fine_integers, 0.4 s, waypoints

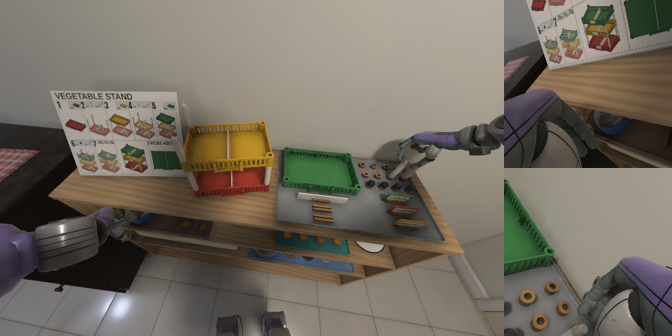R 457 -561 106, 0 0 -100, 95 30 0, 29, tips 15 25 125, 24 68 126, 6 69 125, -10 40 66. L 305 345 42, 0 0 -100, -77 -64 0, 26, tips 15 -26 124, 24 -67 125, 6 -67 126, -10 -40 66. Base. Head -4 50. Camera 106 -6 529, 64 -5 -76, -7 -100 0
45704,-56118,10647,-18589,-25282,-15,2898,1492,2475,12455,2420,6817,12566,586,6929,12524,-982,4047,6624,30519,34531,4227,-28455,13296,26,2572,1520,-2629,12426,2374,-6712,12528,600,-6690,12561,-978,-4017,6608,0,0,0,-725,8704

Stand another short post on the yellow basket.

45678,-56062,8387,-18594,-25287,-3,1419,1499,3237,12455,2372,5882,12570,585,6165,12526,-980,4047,6634,30531,34525,4231,-28454,13297,26,2596,1537,-2635,12428,2331,-6637,12530,559,-6675,12563,-976,-4017,6618,9,1,1,-710,8695
